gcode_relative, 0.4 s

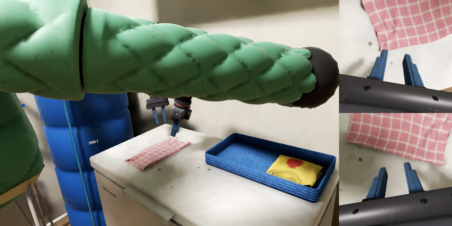R 705 13 120, -13 30 -95, 91 42 1, 33. L 796 195 103, -16 -32 -94, -88 48 -1, 30. Base. Camera 54 -635 504, 66 68 -31, 69 -72 -10

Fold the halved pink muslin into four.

T1 G91 G1 X56.8 Y16.5 Z-23.1 A3.7 B1.8 C-15.3 S32.7
T2 G91 G1 X3.1 Y-9.9 Z-20.9 A-2.4 B1.7 C14.6 S29.6
